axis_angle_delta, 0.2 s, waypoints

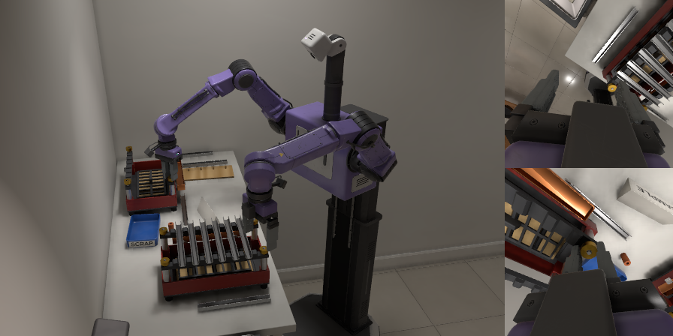R 524 -372 1036, 0 0 -100, -38 93 1, 27. L 602 301 1162, 0 0 -100, 0 -100 0, 94. Base. Camera 1299 1227 1975, -52 -72 -46, -81 59 -1

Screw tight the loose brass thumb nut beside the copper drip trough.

right position: -0.1 0.0 0.0; rotation: -0.68 0.59 0.44 0.1; gripper: 0.0
left position: 0.0 0.0 0.0
base: 0.0 0.0 0.0
